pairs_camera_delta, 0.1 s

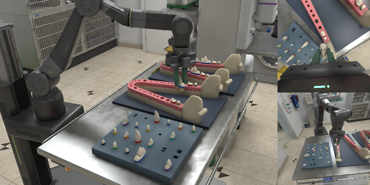R 165 -42 1072, 4 89 45, 92 -21 34, 23. Base. Camera 1494, -5 -89 -45

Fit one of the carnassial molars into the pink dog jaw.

position x=+9 y=-23 z=+55 rotation rx=-0.1 ry=-11.6 rz=-5.9 grip=-22
